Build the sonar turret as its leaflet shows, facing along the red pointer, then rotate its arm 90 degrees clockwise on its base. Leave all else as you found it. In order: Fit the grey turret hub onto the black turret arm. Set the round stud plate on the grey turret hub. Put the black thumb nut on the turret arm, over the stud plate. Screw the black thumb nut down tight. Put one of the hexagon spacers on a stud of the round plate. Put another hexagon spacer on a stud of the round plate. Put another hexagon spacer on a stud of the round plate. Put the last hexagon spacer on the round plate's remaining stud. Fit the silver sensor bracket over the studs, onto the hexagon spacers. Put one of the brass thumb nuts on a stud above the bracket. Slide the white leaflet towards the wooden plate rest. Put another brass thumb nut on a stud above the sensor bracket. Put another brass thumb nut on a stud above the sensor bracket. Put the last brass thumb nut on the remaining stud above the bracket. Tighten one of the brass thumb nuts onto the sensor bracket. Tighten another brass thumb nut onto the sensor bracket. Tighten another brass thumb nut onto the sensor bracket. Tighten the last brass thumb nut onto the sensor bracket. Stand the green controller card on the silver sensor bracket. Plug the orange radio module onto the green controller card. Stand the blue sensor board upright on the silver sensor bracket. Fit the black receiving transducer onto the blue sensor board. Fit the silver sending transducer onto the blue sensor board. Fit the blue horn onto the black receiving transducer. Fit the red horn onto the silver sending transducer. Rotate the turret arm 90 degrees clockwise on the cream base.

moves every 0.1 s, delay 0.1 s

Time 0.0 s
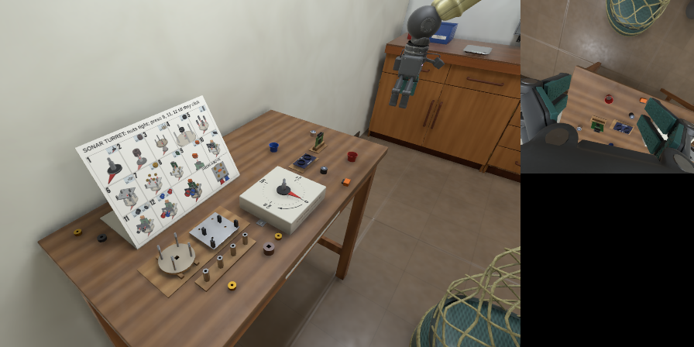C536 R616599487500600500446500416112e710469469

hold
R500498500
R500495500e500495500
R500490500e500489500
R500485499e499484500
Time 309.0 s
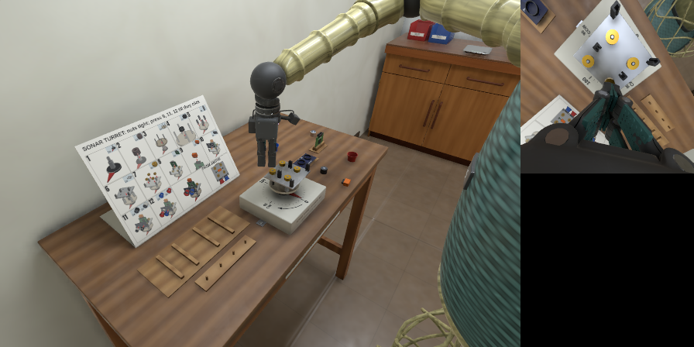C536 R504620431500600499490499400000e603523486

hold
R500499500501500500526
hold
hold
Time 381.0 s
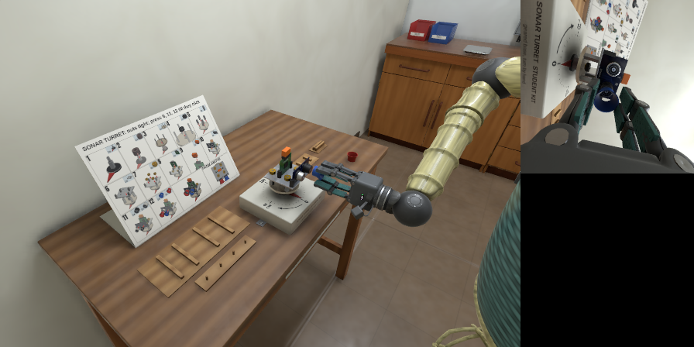C536 R544625420419500558500400500037e667573463

hold
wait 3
R498500499
R497500499
R496500500
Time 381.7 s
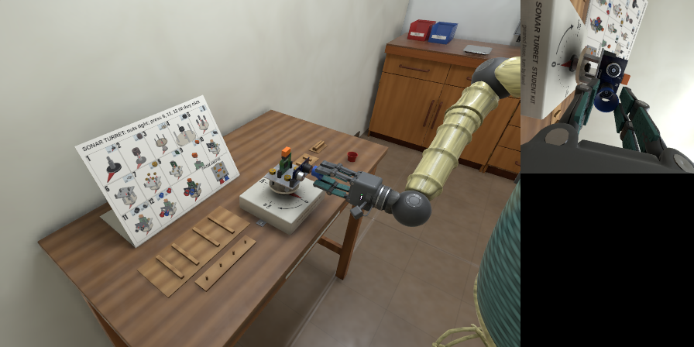C536 R543625419419500558500400500037e666573463

R495500502e500502499
R495500503
R495500503
R495499503
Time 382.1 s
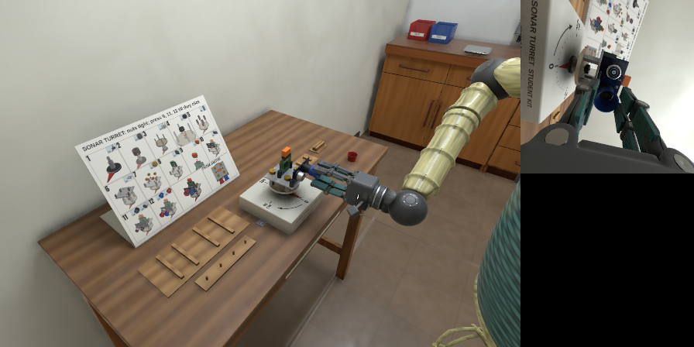C536 R541625420419500558500400500037e666574463

R495499504
R495500503
R495500503
R496500503
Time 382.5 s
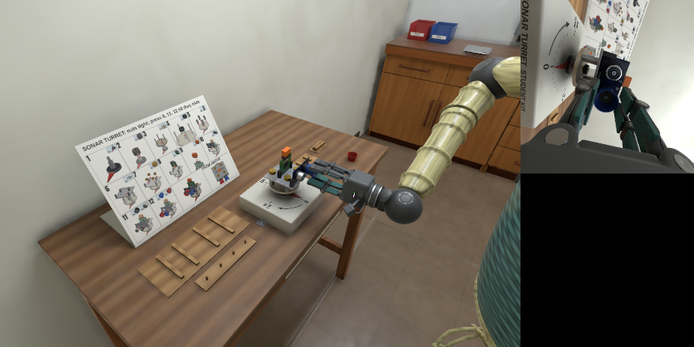C536 R539625422419500558500400499037e664573463

R496500503
R497500502
R500500500
hold
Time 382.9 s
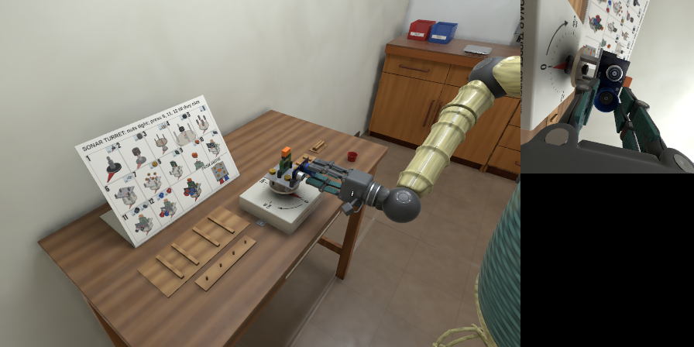C536 R539625423419500558500400500037e664573463

hold
hold
hold
hold
R499500500500500500515
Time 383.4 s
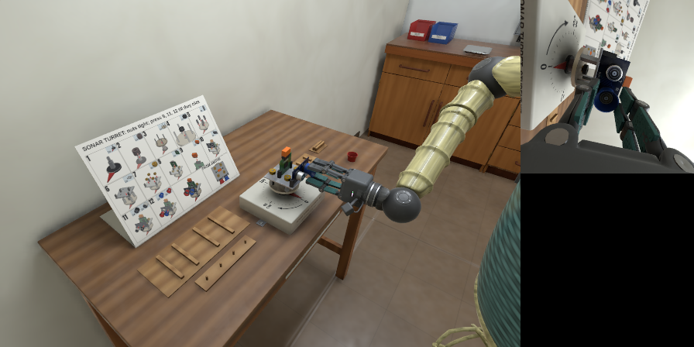C536 R538625423419500558500400500037e664573463

hold
hold
R500500499
R501500499
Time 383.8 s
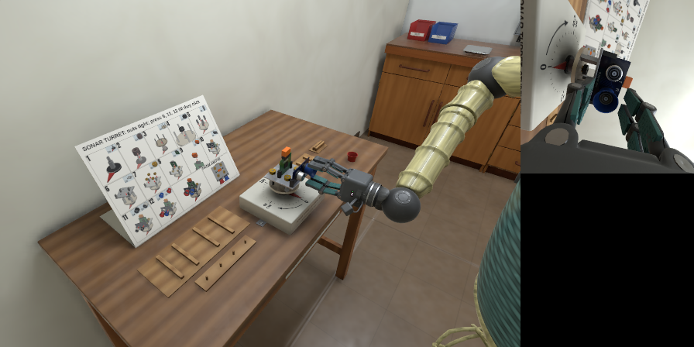C536 R538625423419500558500400500052e664573463

R507500495
R515500490
R526500499497502497500
R534499515494505493500
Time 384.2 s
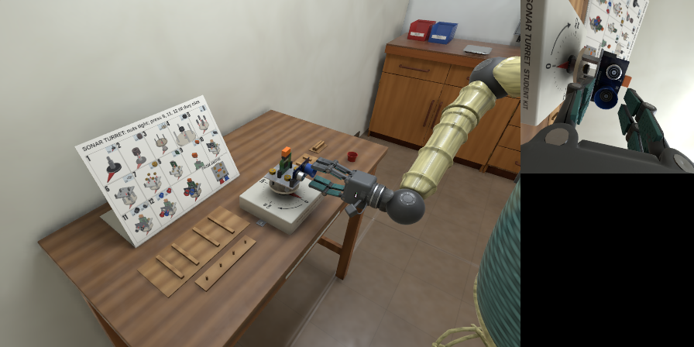C536 R543625420419501558500400500052e668572463

R530497536490508489500
R519497552487510486500e536462504
R502498560486510485500e522461505
R490498561486510485500e505462507
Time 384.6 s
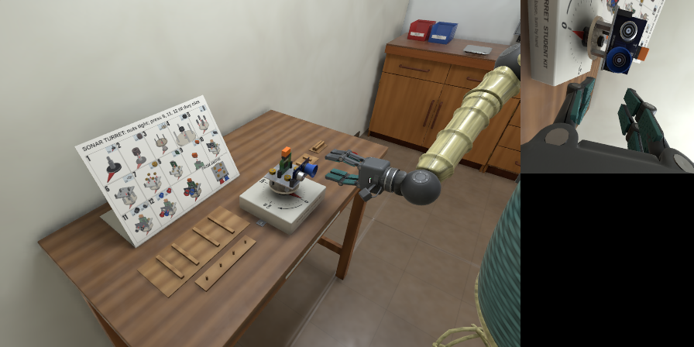C536 R554625434427520565486402514052e681562464

R492501558483511485500e500465506
R502505554480513484500
R516508547478514484500
R527511539476515484500
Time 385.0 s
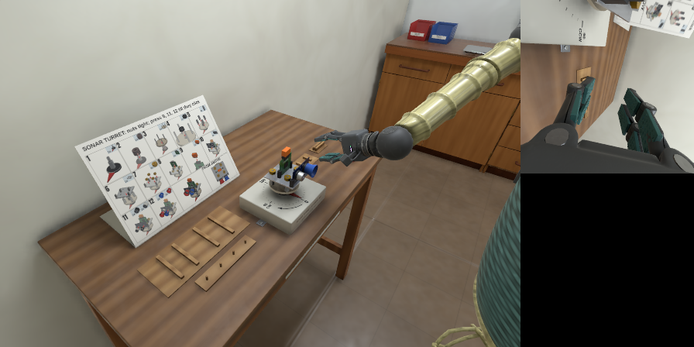C536 R552626460445551567470414541052e683546467

R534514534474515484500
R537515532473515484500e514476498
R538515532473515486500e514483497
R539515532471515488500e513488497
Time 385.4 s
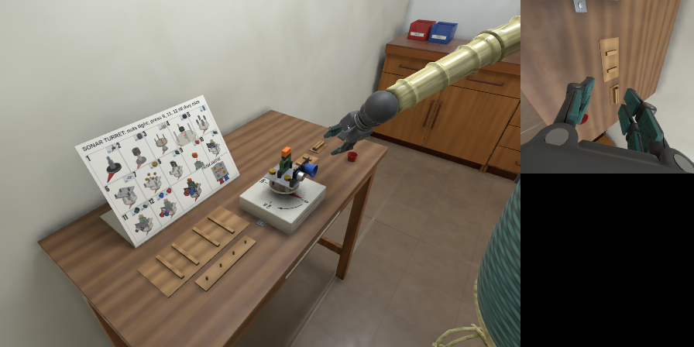C536 R566631476474582551467443575052e688534466

R537514531471515490500e510492498
R534514528474514491500e507501498
R528512523478512493500e501503500
R520508515484509495500e499504500
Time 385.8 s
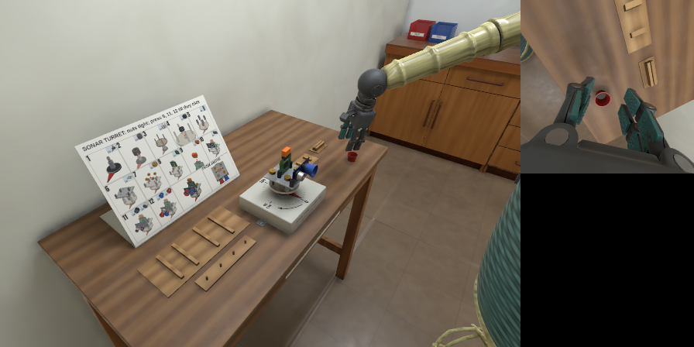C536 R583638490496599513482487597052e693532465

R512504509490505496500e497503501
hold
R501501500499501499500
hold
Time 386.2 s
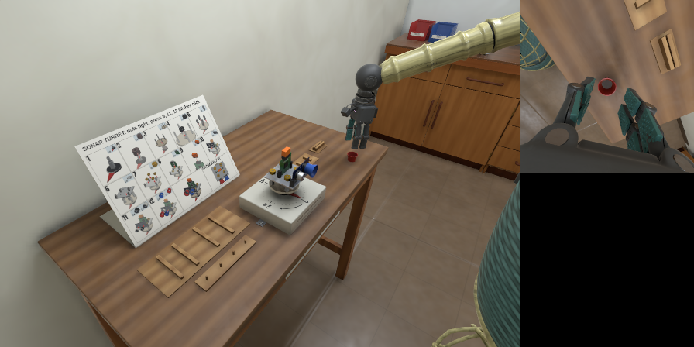C536 R587640494500600500488500599052e693532465

hold
hold
R499509499500499500506
R499519499
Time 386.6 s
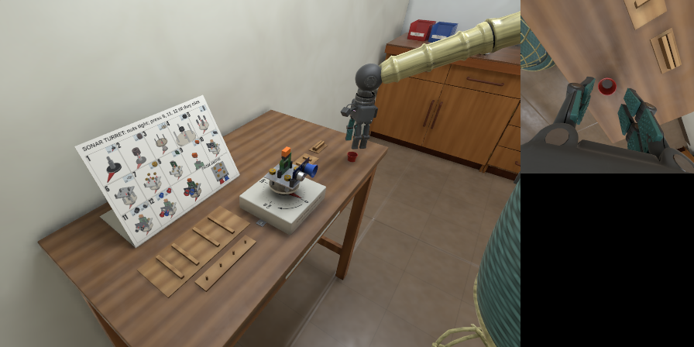C536 R587641494500600500488500599053e692533465

R499525499
R499526499
R500522499
R500515499501500500500
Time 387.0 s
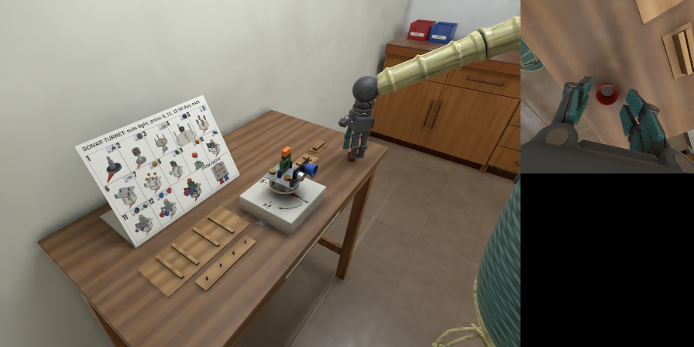C536 R587651494500600499488501599058e690536466

R500507499
hold
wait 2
R499499499500500500460
R499499499500500500460
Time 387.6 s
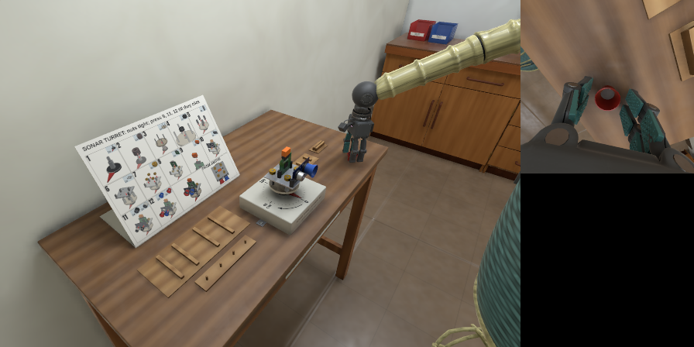C536 R587654494500600500488500599058e689538466

R500499499500500500460
R500500500500500500460
R500500500500500500490
R499500500500500500490
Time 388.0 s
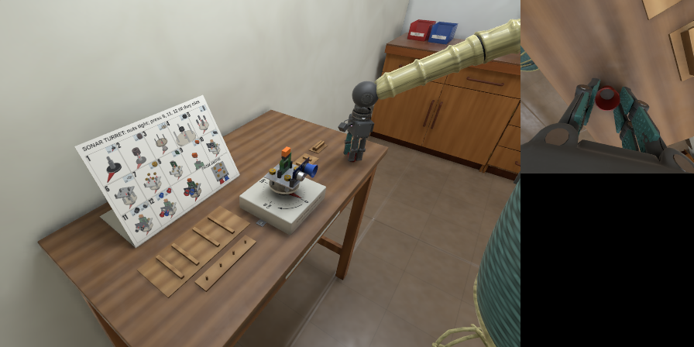C536 R587654494500600500488500599036e689538466

R499495499500500500490
R499485499
R499472498501500500500
R498459496502499501500e512484497
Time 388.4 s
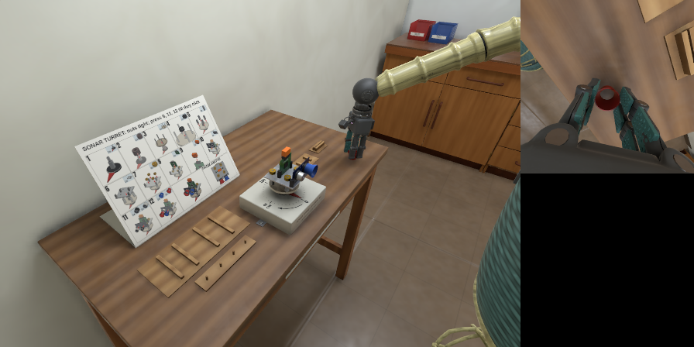C536 R587650493500600500488500599036e689536466

R494451489505497501500e516483496
R488448479510494503500
R482455467517491505500
R477468456522489506500
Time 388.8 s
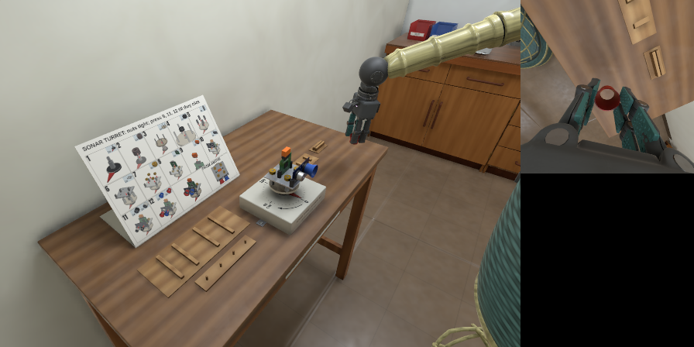C536 R583629487496599512482487597036e696529464

R472479449525487507500e495498502
R470483448527485509500e488506504
R470486447527485511500e481511506
R470486447525486513500e477516508
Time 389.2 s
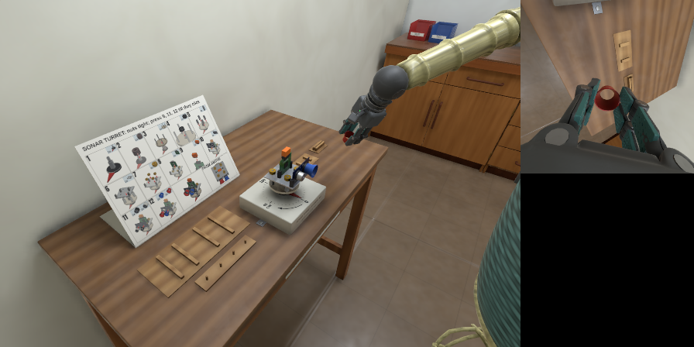C536 R572619466479587546467450580036e694526464

R470486445525485514500
R470484445525485515500
R469484444524485517500e460531507
R469485444523486518500e454538505
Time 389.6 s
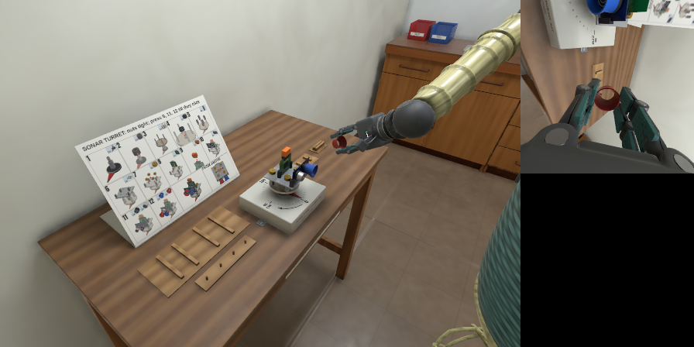C536 R557612440448554566468416544036e677537468

R470486444522486520500
R469487445521485521500
R472498449520486520500
R476517455517488517500
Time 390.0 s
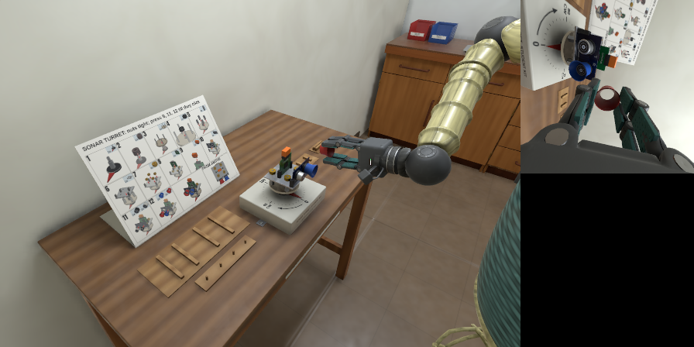C536 R546606419426520565486402515036e661549469

R484532468512492512500
R493539485506496506500e482535490
R498536496e495524493
R499527501
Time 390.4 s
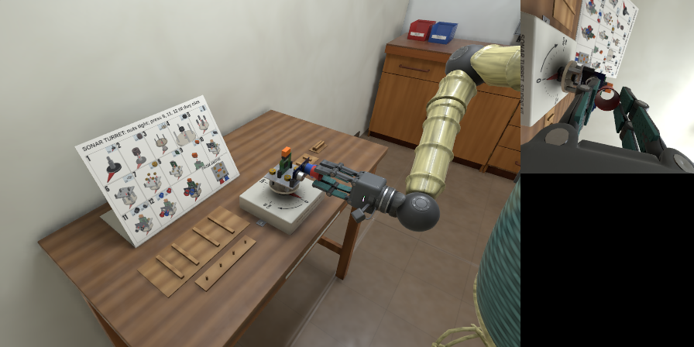C536 R540619409419499559501400500036e646565466

R496517502
R494508503
R494503503
R496501503
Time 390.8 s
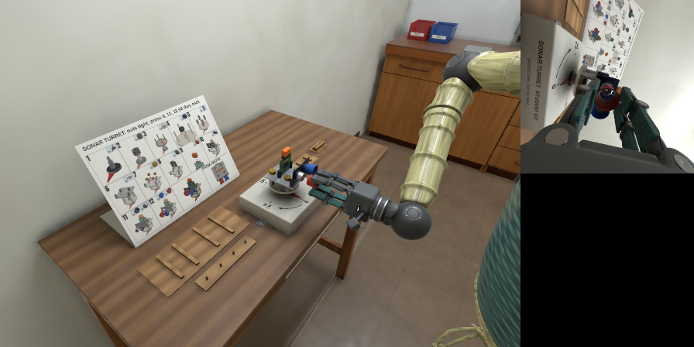C536 R538625410419499559500400500036e644569464

R497500502
R497500502
hold
R499500500
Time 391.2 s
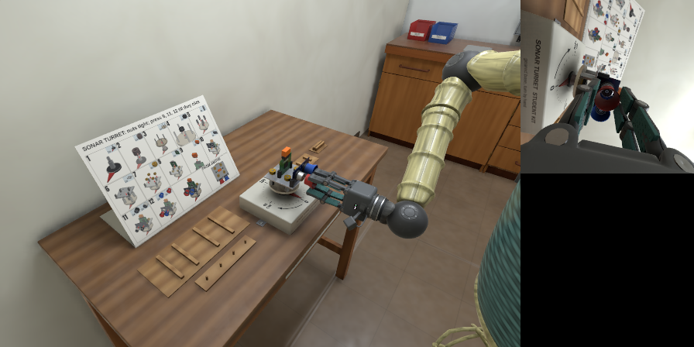C536 R537625411419500559500400500036e644569465

hold
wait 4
R500499502500499500500
R499499503
R497500503
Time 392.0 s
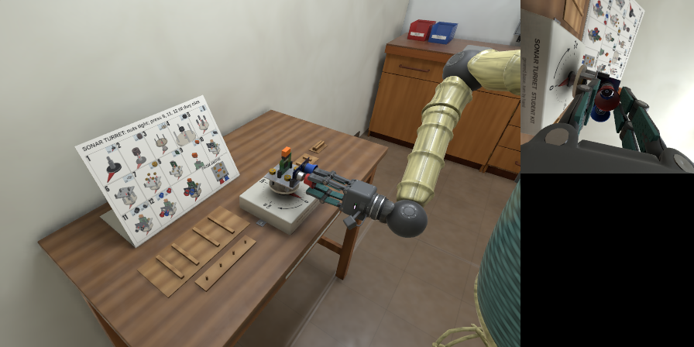C536 R537625412419500558500400500036e644568465

R495500503
R494500503
R495500503
R496500503
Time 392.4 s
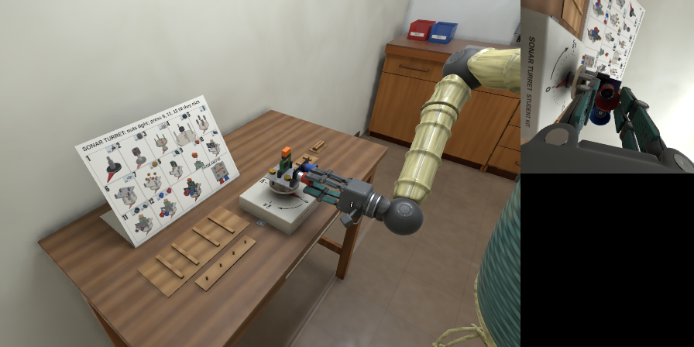C536 R535625413419500558500400500036e644567465

R496499503
R495499503
R494500504
R494500504
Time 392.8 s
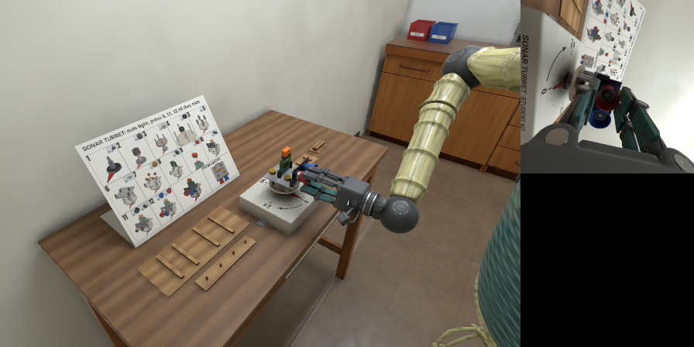C536 R533625414418500558500400500036e643567465

R495500503
hold
R500500500
hold
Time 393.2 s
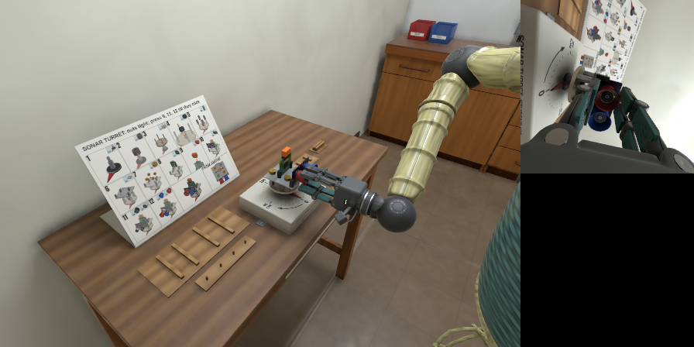C536 R532625415419500558500400500036e642566465

hold
hold
hold
hold
R500500501500500500540
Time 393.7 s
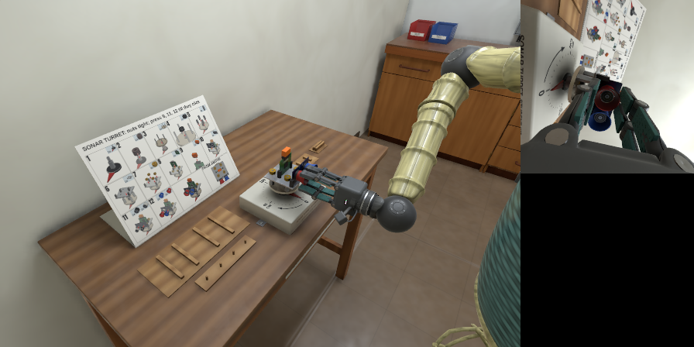C536 R532625415419500558500400500036e642566465

R500500501500500500540
R499500501500500500540
R499500500500500500534
hold
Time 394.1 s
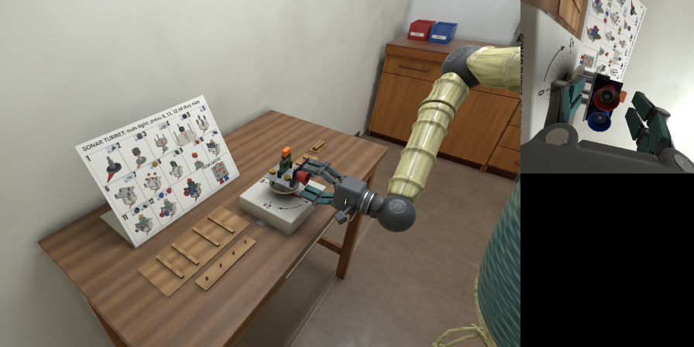C536 R532625415419500558500400500082e642566465

hold
R502500498
R509500494
R514500486499500499500
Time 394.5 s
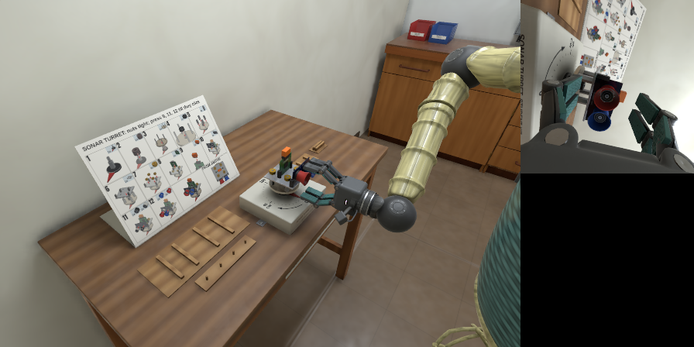C536 R533625415419500558500400500088e642566465

R506499472495500493500
R492499461490500485500e479509494
R474498463486501480500e472508494
R461499470485500478500e462499494
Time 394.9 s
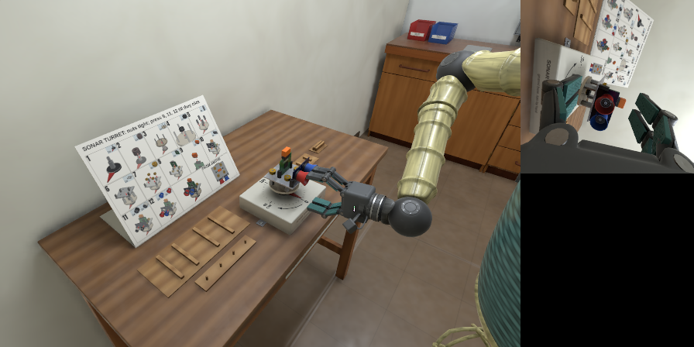C536 R533625402420518557486402510088e639569464

R453499480484500477500e457487496
R449499490484500477500e458478497
R451496496484500478500e462473497
R460488498484499478500e476481498
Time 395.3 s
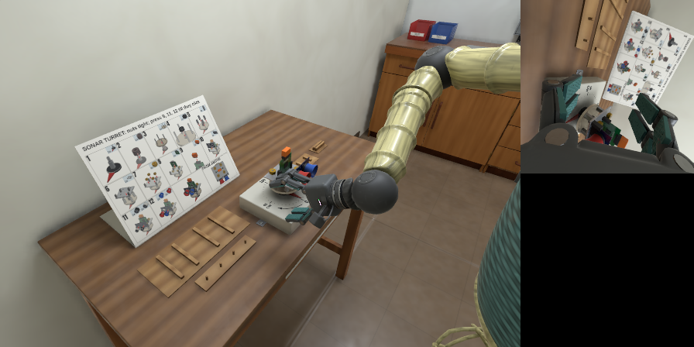C536 R512625395433555549455416532088e622565462

R469482498483499477500e483489497
R482474499484497476500e486478500
R494466499486493475500e488464503
R502462502488487474500e492457504
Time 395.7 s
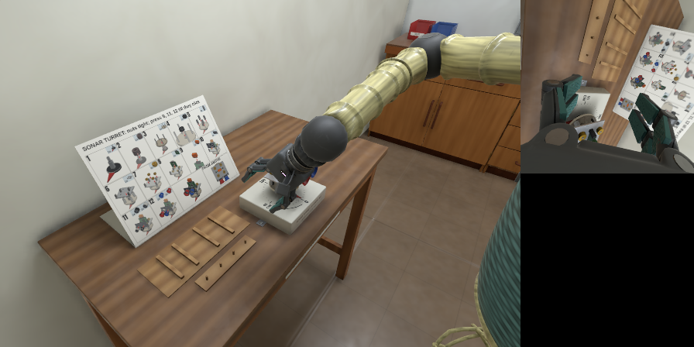C536 R501613395459587529426450546088e611552461

R505466508490479473500e496459504
R507475517491471474500e500456504
R510487527492467476500
R512494534493466480500e508472504
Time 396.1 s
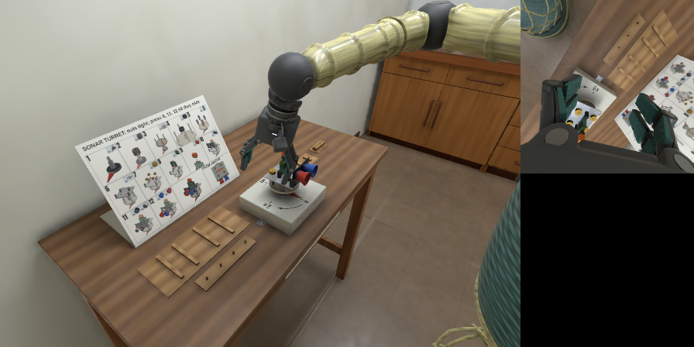C536 R503602399485598508404483521088e610539463

R513498539496463487500e515483506
R513498542499461494500e521492507
R513499543500459497500e525497508
R513499543500458499500e525498508
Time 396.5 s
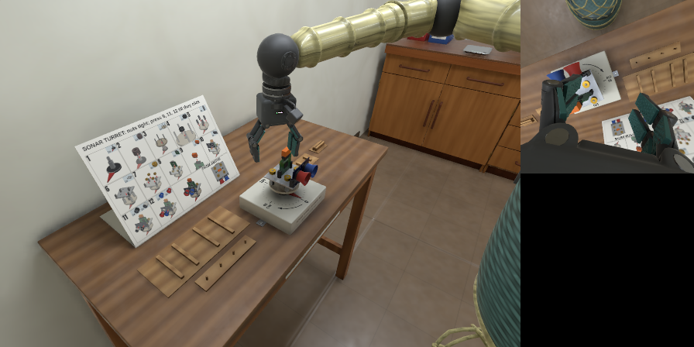C536 R509601419500600500409500459088e619530466

R512502542500459500500e525500507
R510515534501467500500
R507530524501478500500
R503532513501488500500
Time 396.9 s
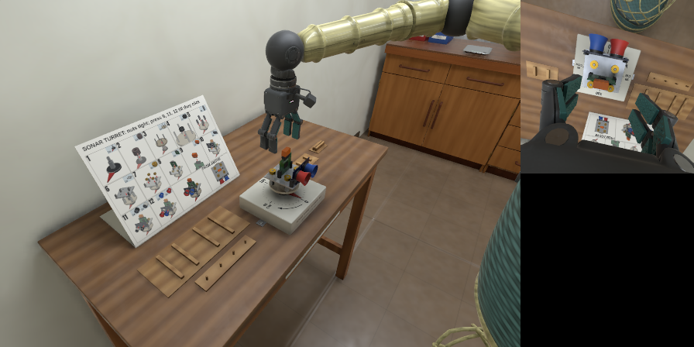C536 R513605432500600500437500423088e627531468

R500525504
R500516500
R501511499500500500500
R500506500
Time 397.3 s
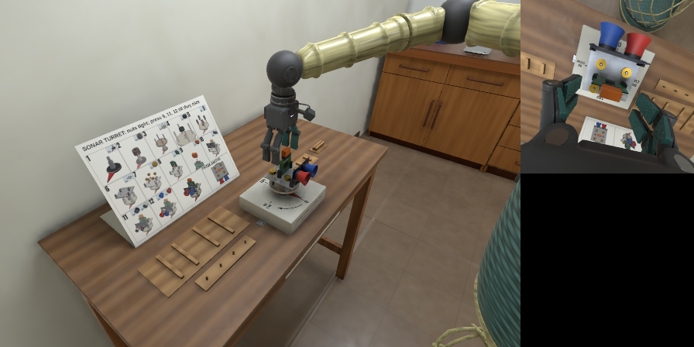C536 R514615435500600500442500418088e627536468

R500505501
R500503500e501504500
R500502500e501504500
Re500502500
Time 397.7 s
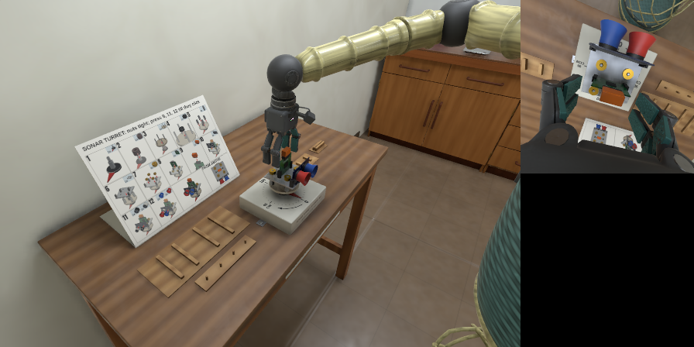C536 R514617435500600500442500418088e628538468

R499501500
hold
hold
hold
R501506499500501500500
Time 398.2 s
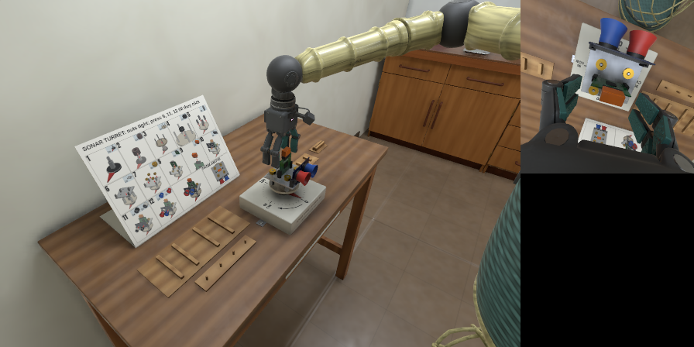C536 R514618435500600500442500418088e628538468

R501513499
R501515499500501500500
R500512499
R500507498
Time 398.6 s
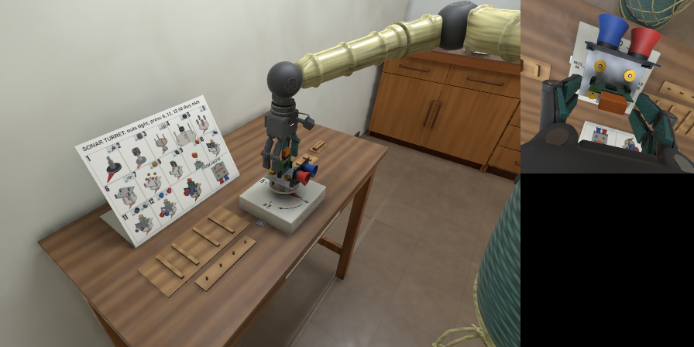C536 R514622435500600500441500419088e627540468

hold
hold
hold
R500500500500500500472
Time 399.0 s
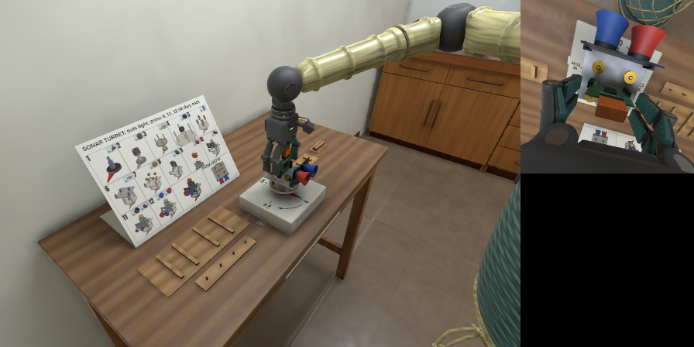C536 R514624434500600500441500419088e627541468

hold
hold
hold
R500500500500503500500
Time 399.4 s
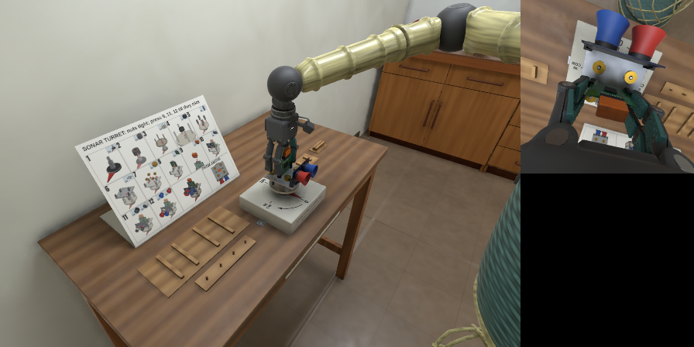C536 R514624434500600500441500419067e627541468

R501500501500509500500
R501500501500515500490e502503500
R502500502500519500500
R502500502500523500500
